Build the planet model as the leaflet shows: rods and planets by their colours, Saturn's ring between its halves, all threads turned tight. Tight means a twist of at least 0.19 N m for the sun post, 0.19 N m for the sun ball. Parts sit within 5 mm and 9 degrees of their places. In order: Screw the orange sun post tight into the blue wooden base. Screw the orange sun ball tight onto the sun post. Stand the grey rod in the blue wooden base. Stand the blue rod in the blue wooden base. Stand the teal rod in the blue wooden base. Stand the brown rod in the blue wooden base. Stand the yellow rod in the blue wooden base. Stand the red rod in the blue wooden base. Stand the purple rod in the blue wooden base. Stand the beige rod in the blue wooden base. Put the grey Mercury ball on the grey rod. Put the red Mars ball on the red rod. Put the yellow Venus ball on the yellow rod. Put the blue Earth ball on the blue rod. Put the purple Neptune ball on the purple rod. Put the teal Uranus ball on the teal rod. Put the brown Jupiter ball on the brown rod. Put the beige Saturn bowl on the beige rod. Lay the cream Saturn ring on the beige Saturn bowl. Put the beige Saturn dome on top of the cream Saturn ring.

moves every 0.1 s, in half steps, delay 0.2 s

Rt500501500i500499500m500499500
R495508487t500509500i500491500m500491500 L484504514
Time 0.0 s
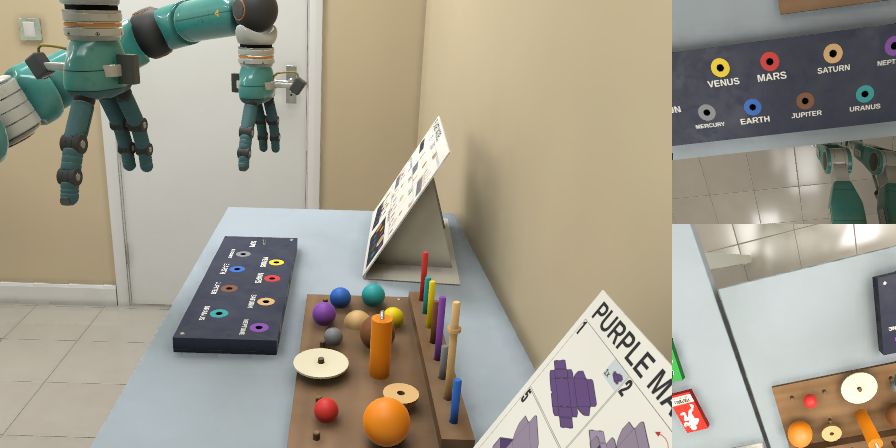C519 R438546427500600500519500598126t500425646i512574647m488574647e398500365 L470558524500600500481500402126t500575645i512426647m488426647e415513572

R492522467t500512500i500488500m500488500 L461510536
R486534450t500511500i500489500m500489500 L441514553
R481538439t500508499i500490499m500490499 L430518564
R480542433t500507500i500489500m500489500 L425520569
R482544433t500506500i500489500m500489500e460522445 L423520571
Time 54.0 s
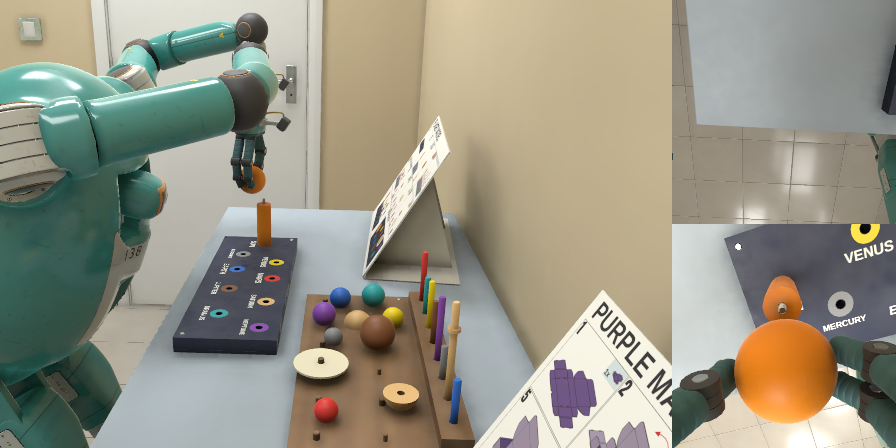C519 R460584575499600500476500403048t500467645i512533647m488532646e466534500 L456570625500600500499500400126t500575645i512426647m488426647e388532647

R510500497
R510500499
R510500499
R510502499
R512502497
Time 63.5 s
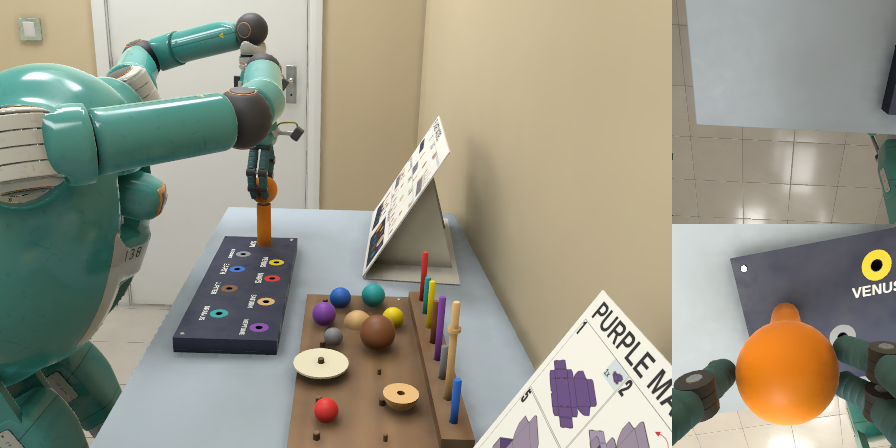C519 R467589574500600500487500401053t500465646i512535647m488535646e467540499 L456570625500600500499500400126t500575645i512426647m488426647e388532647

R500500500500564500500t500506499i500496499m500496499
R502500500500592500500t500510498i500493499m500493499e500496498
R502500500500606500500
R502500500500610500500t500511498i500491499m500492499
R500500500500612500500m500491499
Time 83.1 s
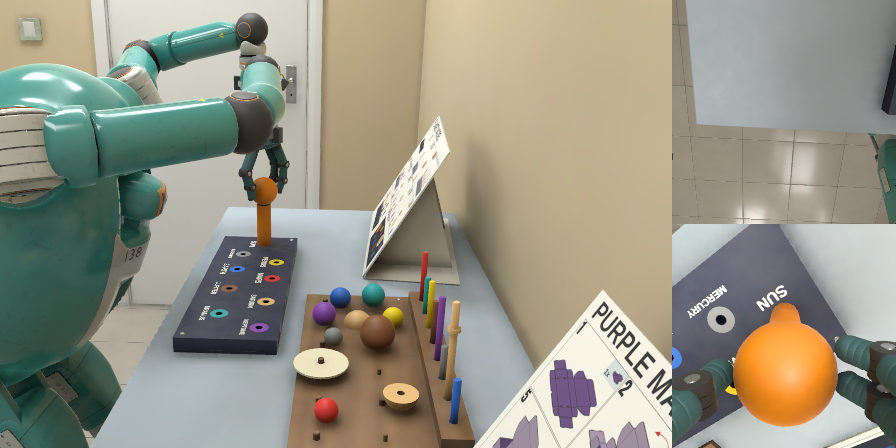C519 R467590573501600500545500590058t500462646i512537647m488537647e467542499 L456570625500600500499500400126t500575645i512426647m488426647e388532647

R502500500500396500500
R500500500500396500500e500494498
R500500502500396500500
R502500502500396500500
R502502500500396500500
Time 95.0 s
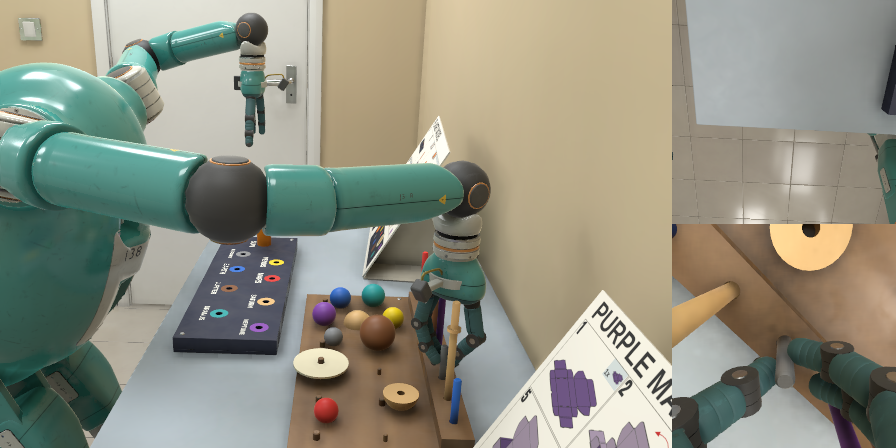C519 R543611446500600500424501565010t500489646i512510647m488522646e475548415 L456570625500600500499500400126t500575645i512426647m488426647e388532647

R500488500t500508497
R500474500
R500456500
R500440500
R498424502
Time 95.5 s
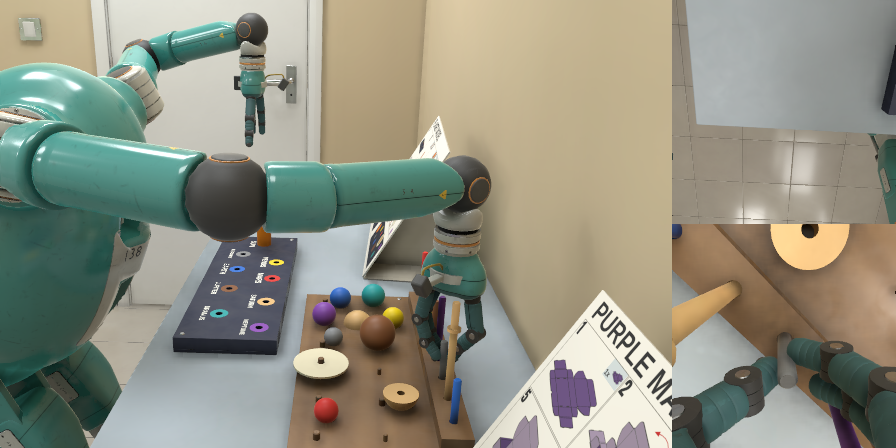C519 R543609446500600500424501565008t500491646i512510647m488522646e475547415 L456570625500600500499500400126t500575645i512426647m488426647e388532647

R495414507
R483406524500502500500e496450502
R466406544
R449432568500502500500
R437468589
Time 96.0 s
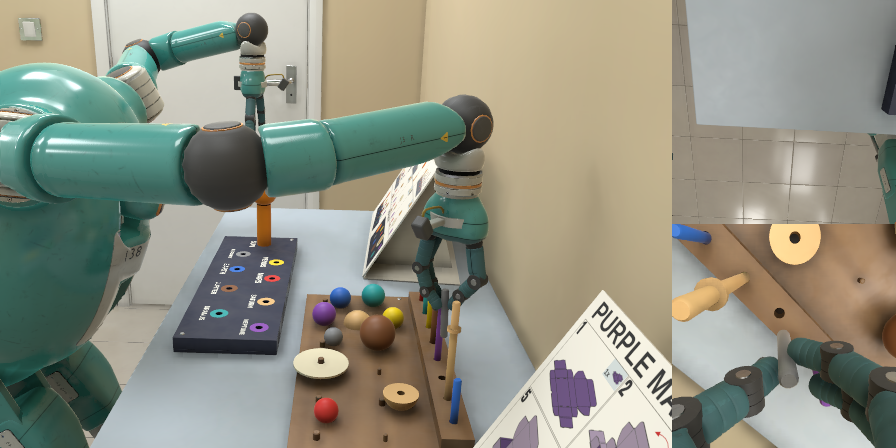C519 R542588448501600500425501566008t500491646i512510647m488522646e474537415 L456570625500600500499500400126t500575645i512426647m488426647e388532647

R430498598500502500500
R428514598e506498513
R428522598500502502500
R430522598
R429524600502504502500
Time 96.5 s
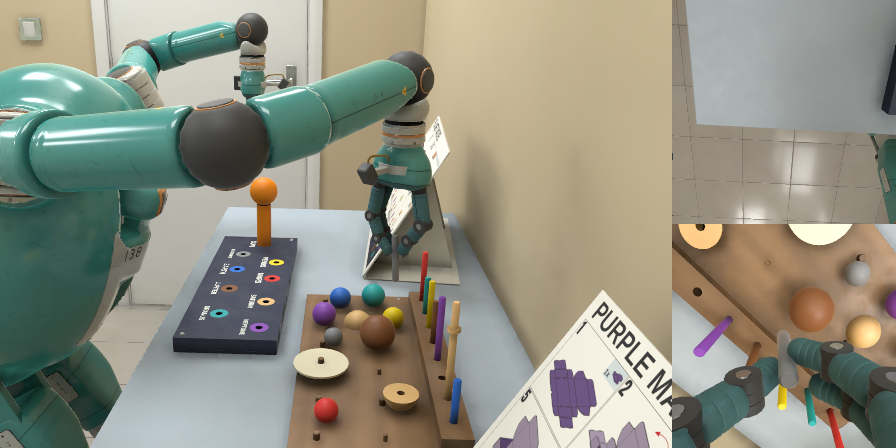C519 R523581473501600499426501567008t500491646i512510647m488522646e475533417 L456570625500600500499500400126t500575645i512426647m488426647e388532647

R429522600502504500500
R428520598e520504553
R428520598500502500500e519502561
R428522598e518504569
R430520598502502500500
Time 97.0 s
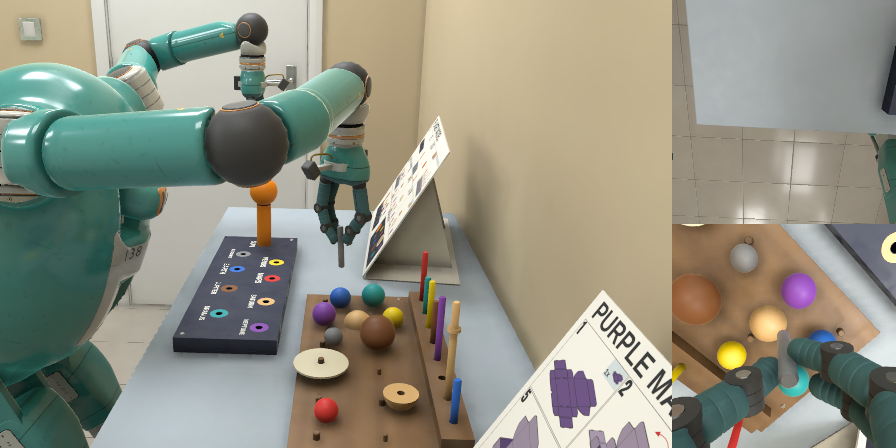C519 R505586497501600500427501569008t500491646i512510647m488522646e479535427 L456570625500600500499500400126t500575645i512426647m488426647e388532647

R430524598
R429522600500504500500
R427522600
R427520600502502500500
R428522598502502502500e490504598
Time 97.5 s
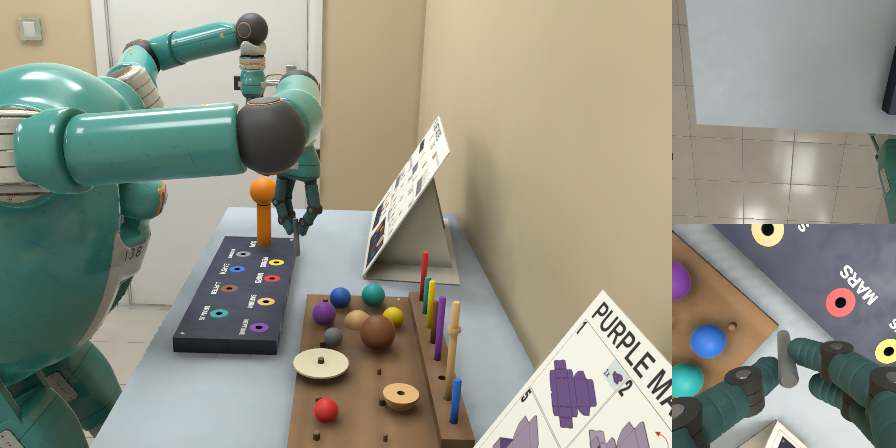C519 R486592523501600499429501570008t500491646i512510647m488522646e483537449 L456570625500600500499500400126t500575645i512426647m488426647e388532647

R430522596
R430526594
R437528587
R452530565502502500500
R469528543
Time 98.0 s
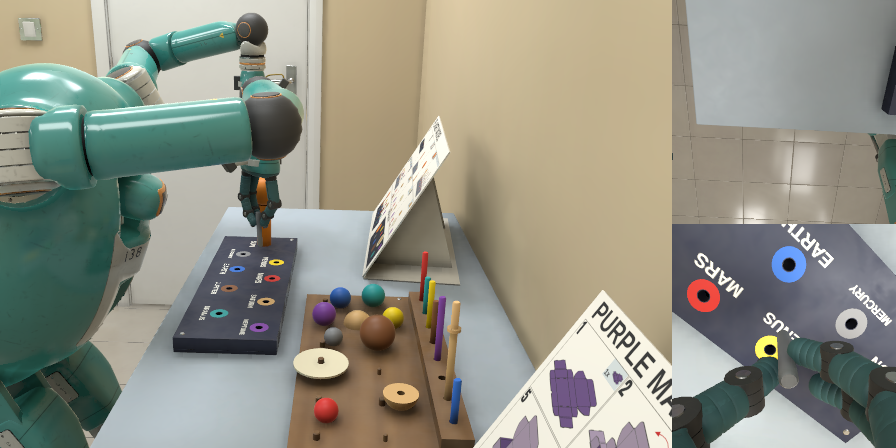C519 R464599552500600499430500571008t500491646i512510647m488522646e477540481 L456570625500600500499500400126t500575645i512426647m488426647e388532647

R485518520
hold
hold
hold
hold
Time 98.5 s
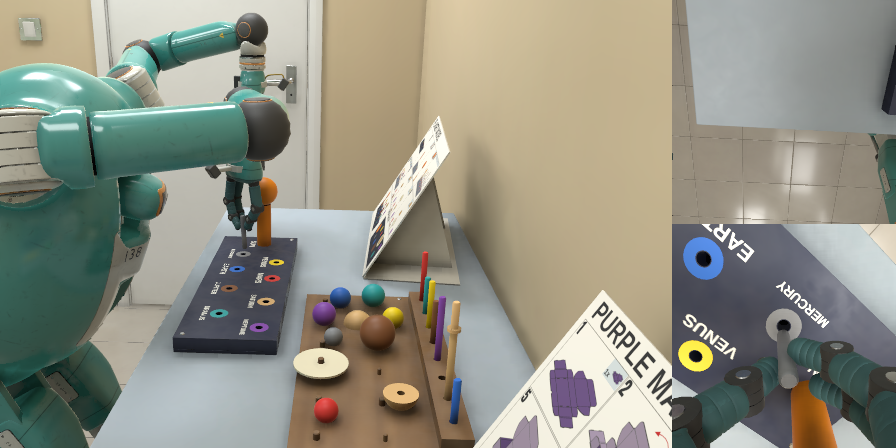C519 R459604560500600500431500572008t500491646i512510647m488522646e475542487 L456570625500600500499500400126t500575645i512426647m488426647e388532647

hold
R500504498500500502500
R500510496501500506500
R500512496501500506500
R502510498500500504500
R502510500500500502500
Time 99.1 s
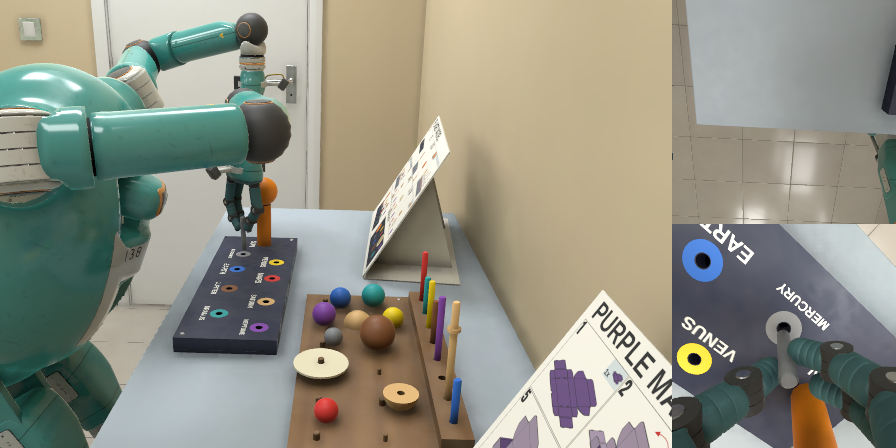C519 R458605559498600500431498572008t500491646i512510647m488522646e475543486 L456570625500600500499500400126t500575645i512426647m488426647e388532647

R500512500
R498512500
R498512500
R500512500
R500512500
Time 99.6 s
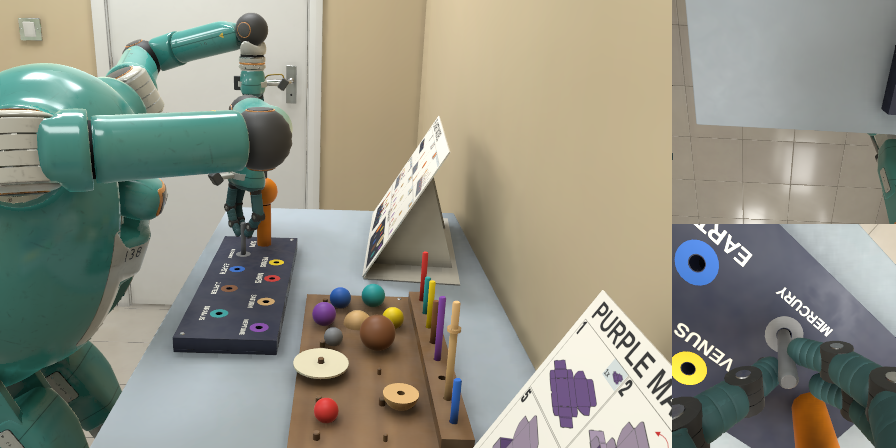C519 R459608559496600501431497572008t500491646i512510647m488522646e476546485 L456570625500600500499500400126t500575645i512426647m488426647e388532647

R500512500
R500510500
R500510500
R500510500
R500508500
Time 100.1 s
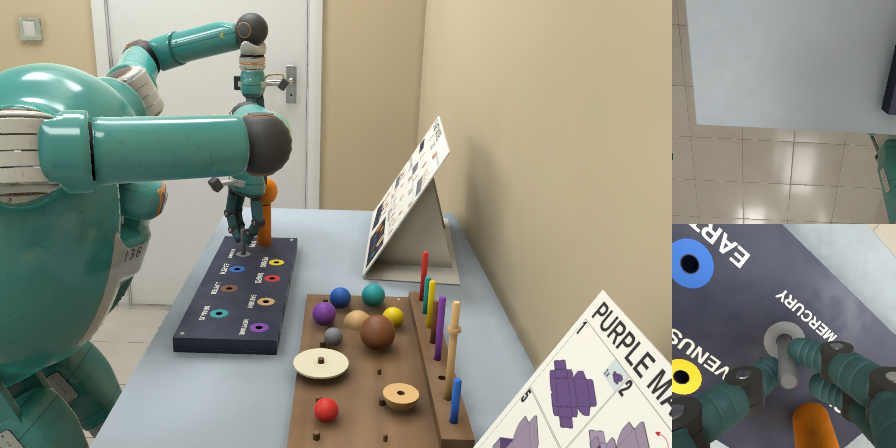C519 R459611559496600501431497572008t500491646i512510647m488522646e476547485 L456570625500600500499500400126t500575645i512426647m488426647e388532647

hold
R500500500t500499500i500493497
Ri500491497
Rt500498500i500491496
Rt500501499i500491496
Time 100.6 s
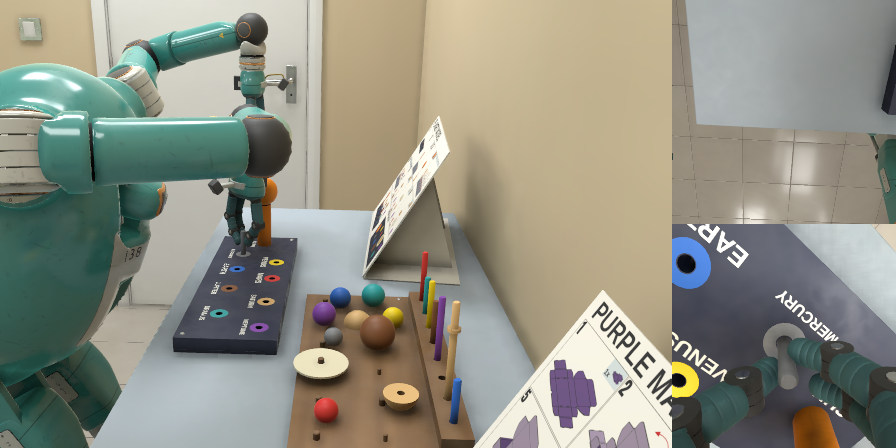C519 R459612559496600501431497572009t500489646i512509646m488522646e476548485 L456570625500600500499500400126t500575645i512426647m488426647e388532647

Rt500504498i500491496
Rt500507498
Rt500503499i500496498
Rt500499500i500500501
Rt500497500i500501500m500502500
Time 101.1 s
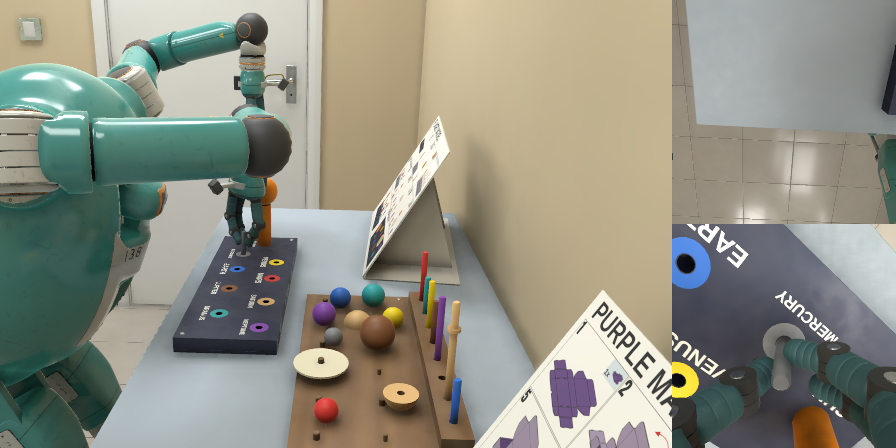C519 R459612559496600501431497572009t500489646i512508646m488522646e476548485 L456570625500600500499500400126t500575645i512426647m488426647e388532647

Rt500496500i500503500m500503500
R500492500t500496500i500504499m500505500
R500480500t500490500i500512500m500508500
R500464500i500511500m500505500
R500450500m500501500
R508444485m500496500
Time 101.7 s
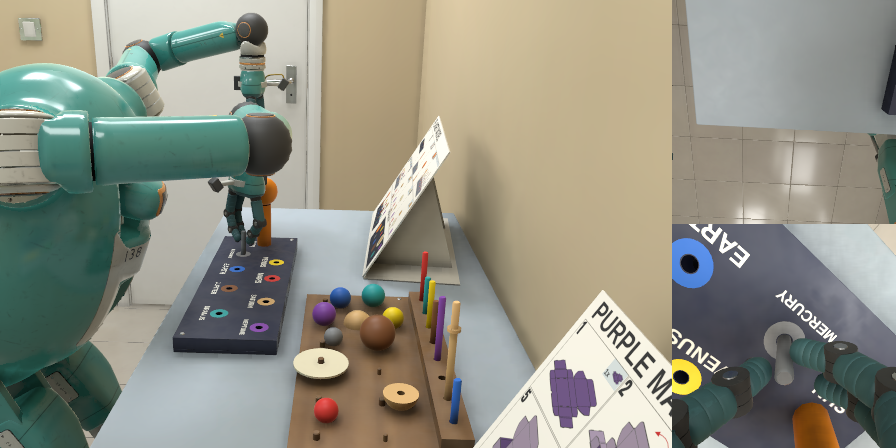C519 R459610559496600501431497572020t500483646i512513646m488526647e476547485 L456570625500600500499500400126t500575645i512426647m488426647e388532647

R525446459500498500500m500494500
R543454429500496500500t500500499m500494500
R556462406500496500500
R561468397498496500500e523482394
R563472395498494500500e515480393
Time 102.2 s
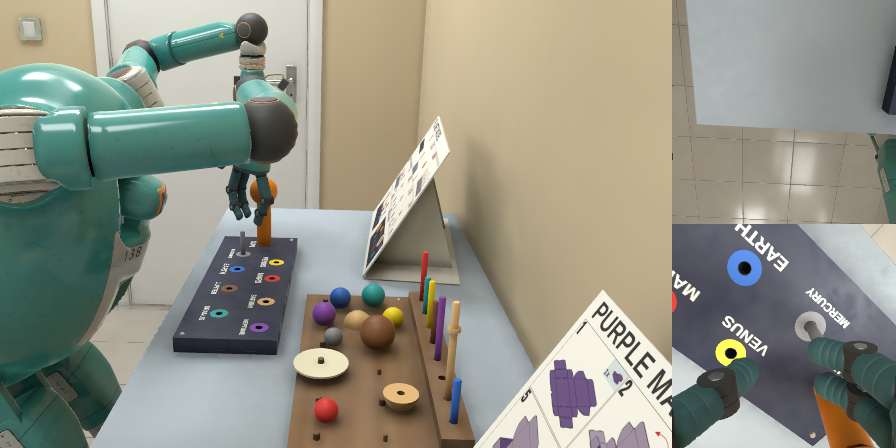C519 R463597551496600501430497571029t500476646i512522646m488524647e479540476 L456570625500600500499500400126t500575645i512426647m488426647e388532647

R565470393500494500500
R563472393500494500500
R563472393498492500500
R563472393498492500500
R563472393498492500500
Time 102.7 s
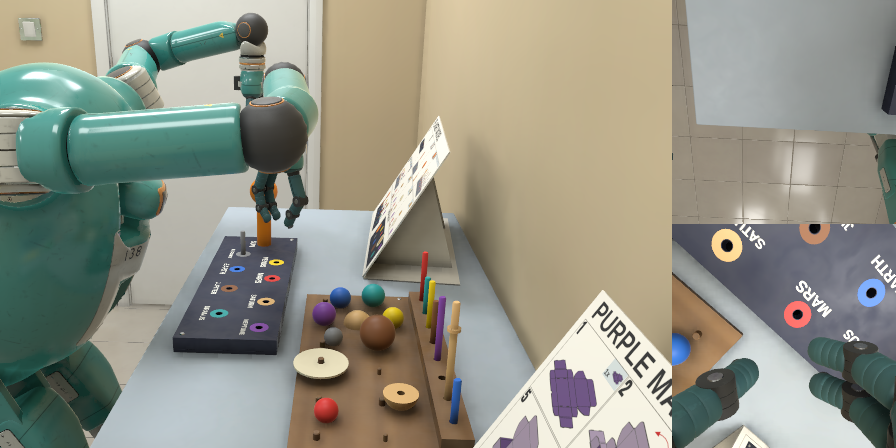C519 R481588523496600501426497568028t500477645i512522646m488522646e483537447 L456570625500600500499500400126t500575645i512426647m488426647e388532647

R563472393498492498500
R563472393500492498500e473486420
R563472393500492500500e470484428
R563470393498492500500
R563470395498492498500
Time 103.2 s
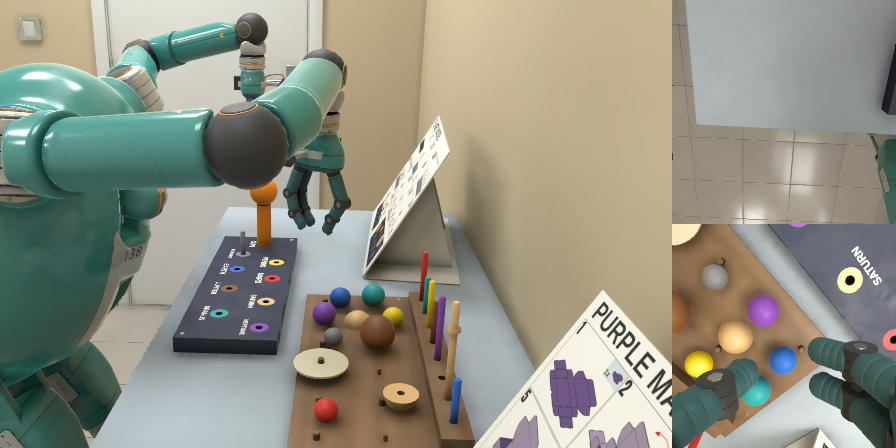C519 R498581494497600501421498562028t500477645i512522646m488522646e477535423 L456570625500600500499500400126t500575645i512426647m488426647e388532647

R563474395500492498500
R563472393500492498500
R563472393498492500500
R561474395498492500500e482476480
R563472397500492498500e484468486
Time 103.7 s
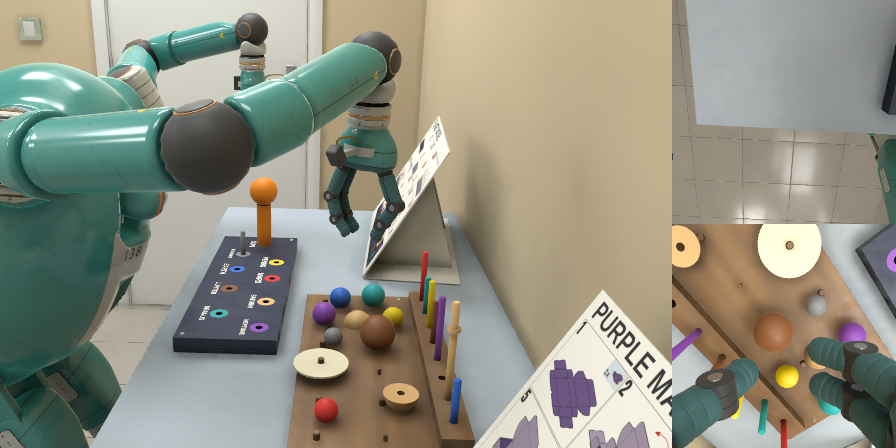C519 R515573466498600501417498556028t500477645i512522646m488522646e470532409 L456570625500600500499500400126t500575645i512426647m488426647e388532647

R563470395500492498500e490472497
R563482395498492498500
R563504397498492498500
R555544410498492498500
R542580435498494498500
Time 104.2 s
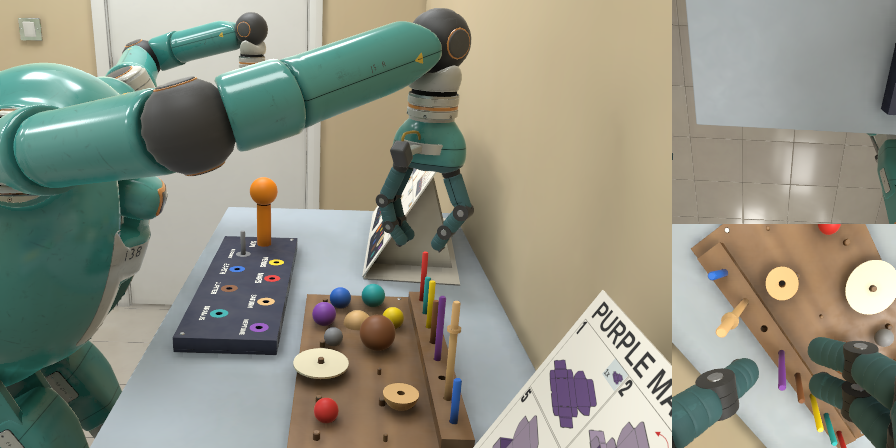C519 R533566437499600500413499550028t500477645i512522646m488522646e467527407 L456570625500600500499500400126t500575645i512426647m488426647e388532647

R527606461498494498500
R512616481
R502604496498496500500
R500580502e497532492
R502550502500498498500e497516494
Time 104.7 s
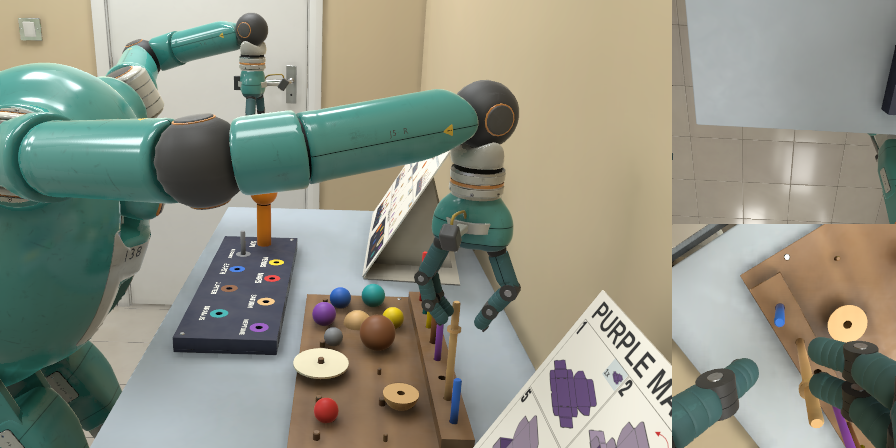C519 R542587421500600500411500545028t500477645i512522646m488522646e469537407 L456570625500600500499500400126t500575645i512426647m488426647e388532647

R500522500
hold
hold
hold
R502522498
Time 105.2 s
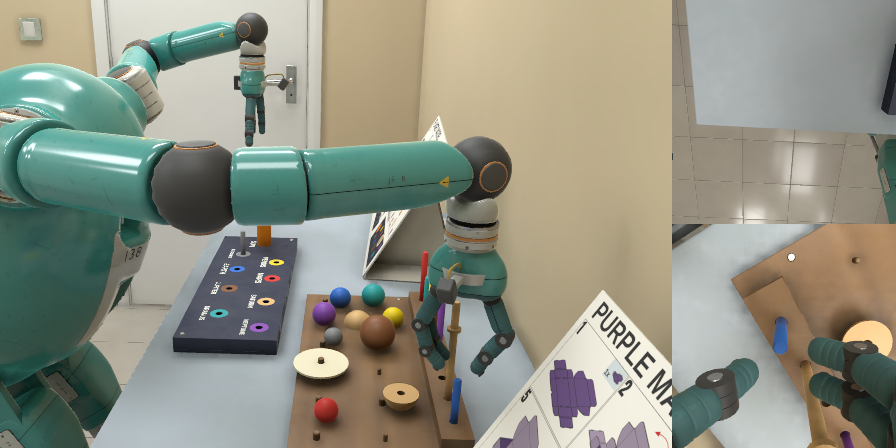C519 R542599421500600500410500544028t500477645i512522646m488522646e469542405 L456570625500600500499500400126t500575645i512426647m488426647e388532647

R504542498
R504550498
R502540500
R500526500
R500508500
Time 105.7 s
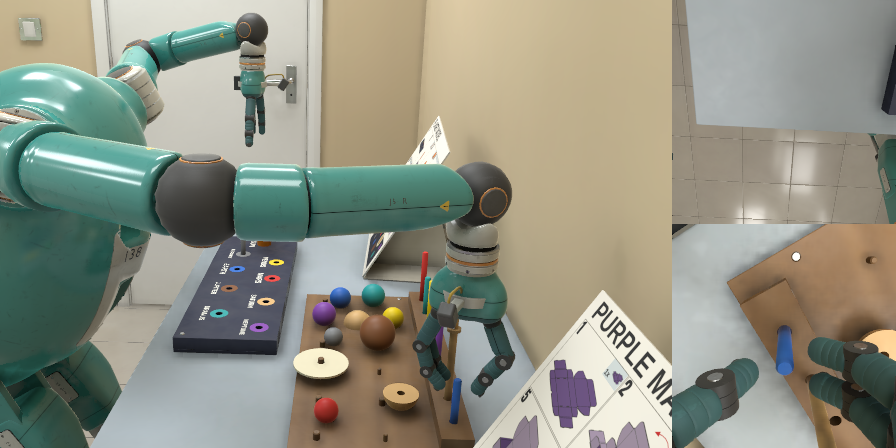C519 R543608421500600500410500544028t500477645i512522646m488522646e469547406 L456570625500600500499500400126t500575645i512426647m488426647e388532647

hold
hold
Rt500504502i500496501
hold
Rt500504502i500496501
Rt500507500i500495500
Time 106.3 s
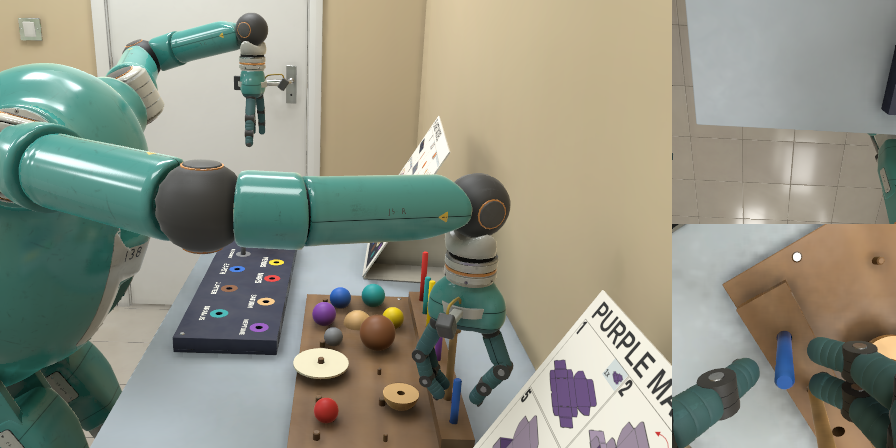C519 R543609421500600500410500544026t500478646i512521647m488522646e469547406 L456570625500600500499500400126t500575645i512426647m488426647e388532647

Rt500508499i500494500
Rt500509498i500494499
Rt500507499i500494499
Ri500493499
Ri500494499
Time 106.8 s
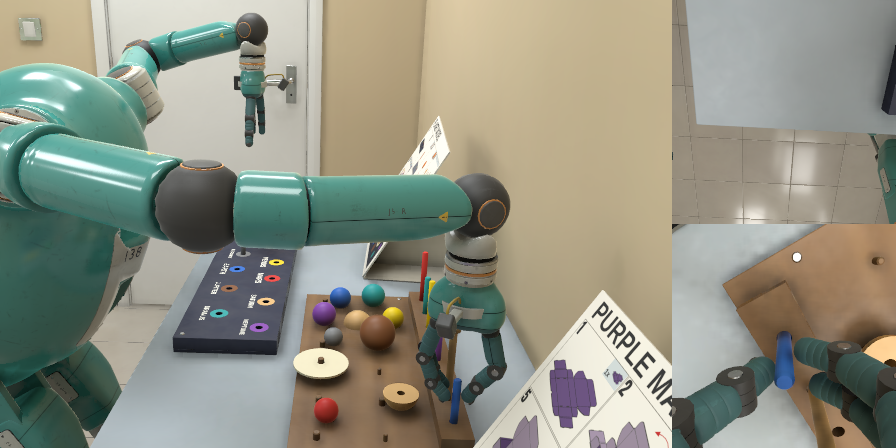C519 R543609421500600500410500544011t500489646i512513647m488522646e469547406 L456570625500600500499500400126t500575645i512426647m488426647e388532647

Rt500503499i500494499
Rt500504499i500493498
Rt500505498i500492497
R500498500t500506497i500491496
R500488500t500507496
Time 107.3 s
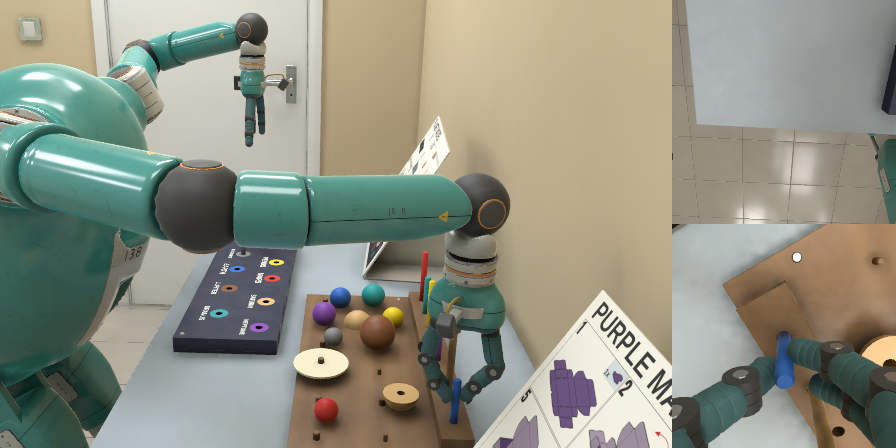C519 R543609421500600500410500544009t500490646i512510647m488522646e469547406 L456570625500600500499500400126t500575645i512426647m488426647e388532647

R500474500t500507496i500491496
R500456500
R500440500
R500422500502504500500
R500408502502506500500
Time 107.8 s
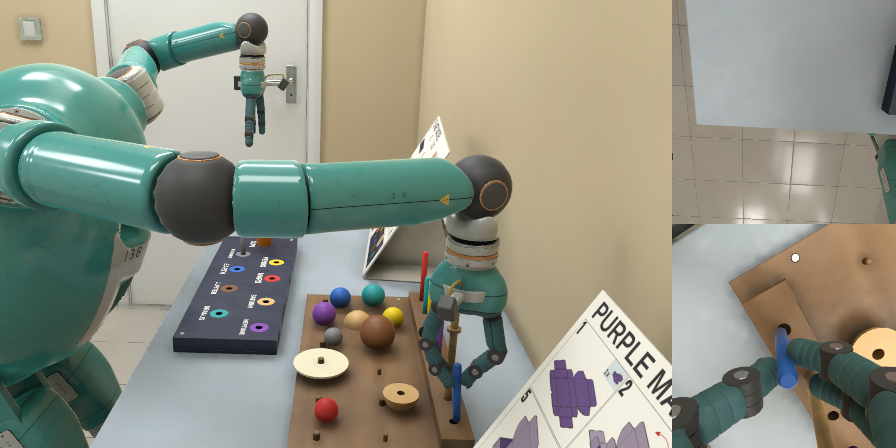C519 R543602421500600500410500544008t500491645i512510647m488522646e469545406 L456570625500600500499500400126t500575645i512426647m488426647e388532647

R498390504500508500500e501444512
R495378507500512500500e502438518
R481382526500514502500e498442516
R464398548500514502500
R447438574500516500500
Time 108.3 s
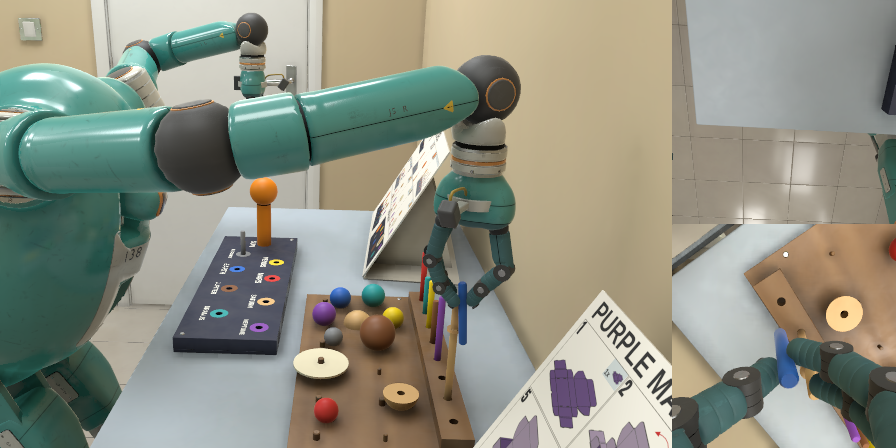C519 R542574422501600500414500551008t500491645i512510647m488522646e469532408 L456570625500600500499500400126t500575645i512426647m488426647e388532647

R434480593500518500500
R427510602500518500500e487502478
R427526604500518502500e492506487
R427532604500518502500e500506498
R429534606502520500500e509506509
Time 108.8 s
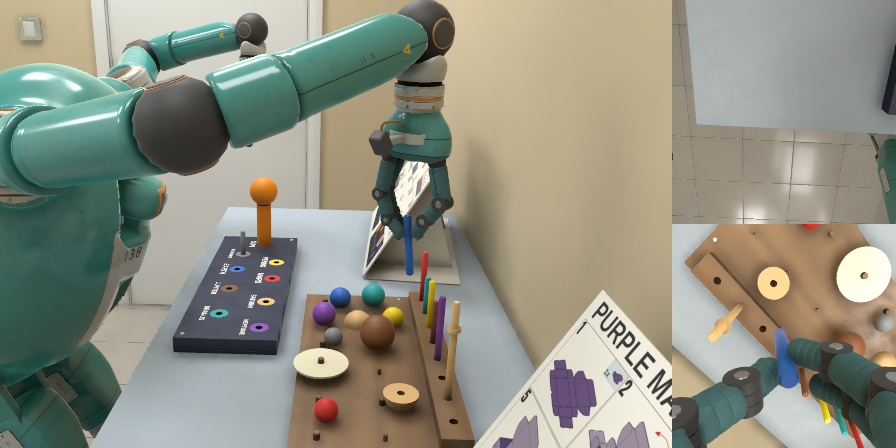C519 R524566447501600500424501564008t500491645i512510647m488522646e465527404 L456570625500600500499500400126t500575645i512426647m488426647e388532647

R429534606502520500500e514504518
R429534604502520500500
R427532604502520500500
R427534604502520502500
R429532604502520502500
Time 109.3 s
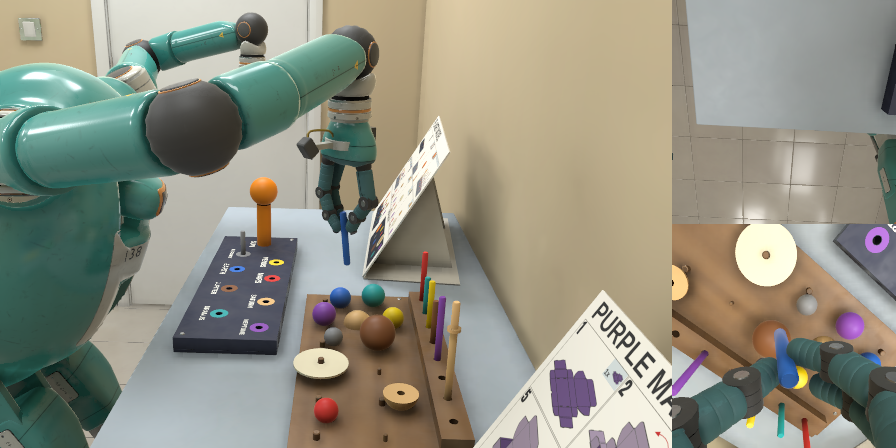C519 R506573472501600500435501576008t500491645i512510647m488522646e468527407 L456570625500600500499500400126t500575645i512426647m488426647e388532647

R429532604502520500500
R427532604502520500500e531498574
R427532604500520500500
R427530604500518500500
R429530604502516500500
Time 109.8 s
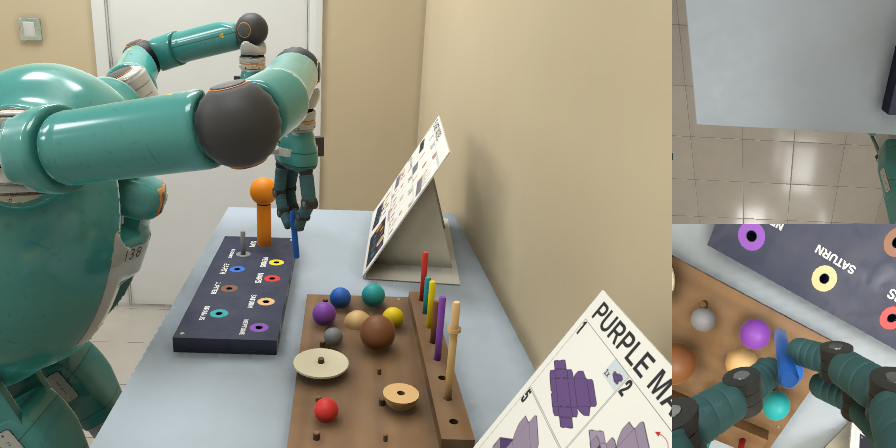C519 R486582500501600500450500586008t500491645i512510647m488522646e476529423 L456570625500600500499500400126t500575645i512426647m488426647e388532647

R429532602502516500500
R429534602502514500500
R432540597502512500500e501508609
R439548585502512500500
R456550561502508500500
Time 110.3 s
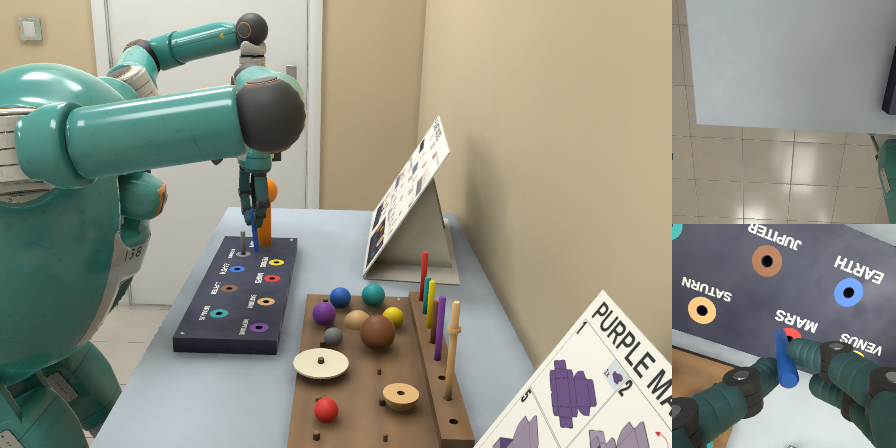C519 R467591527501600500462500593008t500491645i512510647m488522646e482531451 L456570625500600500499500400126t500575645i512426647m488426647e388532647

R475546537502506500500
R490530515
hold
hold
hold
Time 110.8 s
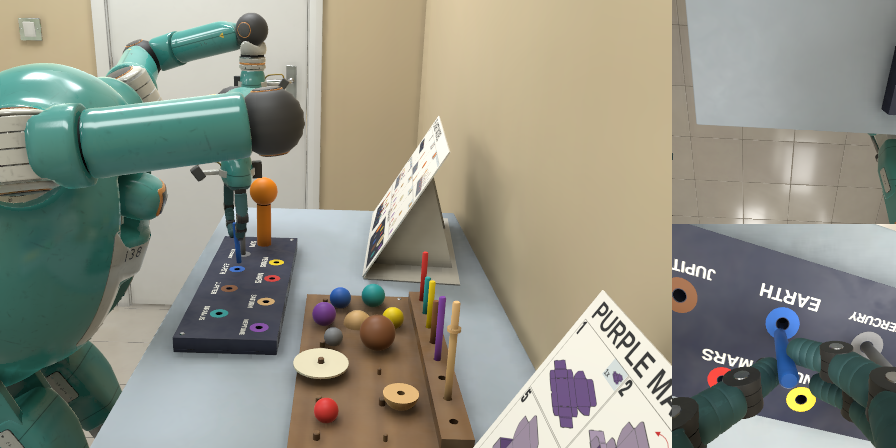C519 R458601539501600500468500595008t500491645i512510647m488522646e481536468 L456570625500600500499500400126t500575645i512426647m488426647e388532647

R502502498502500504500
R502506496505500509500
R503510494509500511500
R500510496507500511500
R500510498505500507500
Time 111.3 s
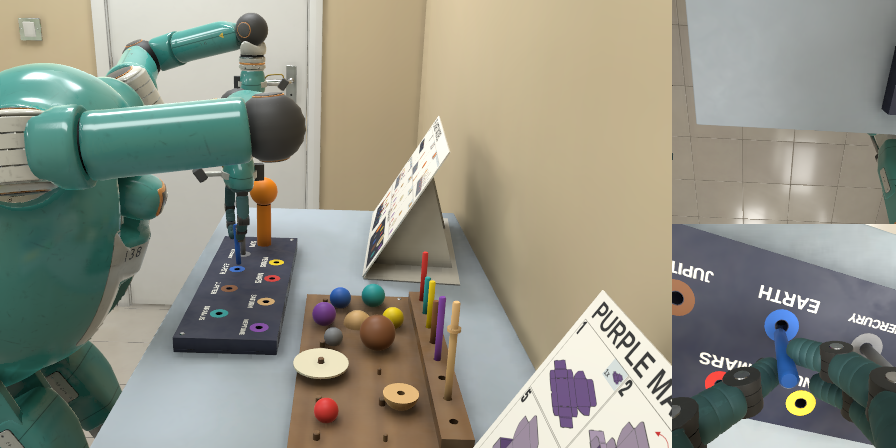C519 R458602539497600503468496595008t500491645i512510647m488522646e481537466 L456570625500600500499500400126t500575645i512426647m488426647e388532647

R500510500
R500512500
R500512500
R500512500
R500512500
